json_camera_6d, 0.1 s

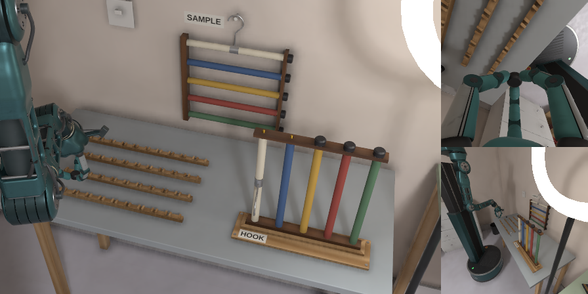R -385 70 1314, -3 76 65, -16 64 -75, 19, tips 0 -18 151, 15 9 151, -16 9 151. Base. Camera 1759, 2 -76 -64
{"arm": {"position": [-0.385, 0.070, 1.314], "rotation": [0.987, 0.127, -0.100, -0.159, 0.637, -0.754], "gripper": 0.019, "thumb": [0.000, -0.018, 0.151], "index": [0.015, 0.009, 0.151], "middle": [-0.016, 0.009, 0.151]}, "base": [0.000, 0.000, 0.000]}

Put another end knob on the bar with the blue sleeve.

{"arm": {"position": [-0.338, 0.045, 1.293], "rotation": [0.954, 0.212, -0.214, -0.300, 0.611, -0.732], "gripper": 0.004, "thumb": [0.000, -0.003, 0.144], "index": [-0.003, -0.001, 0.140], "middle": [0.003, -0.002, 0.140]}, "base": [0.000, 0.000, 0.000]}
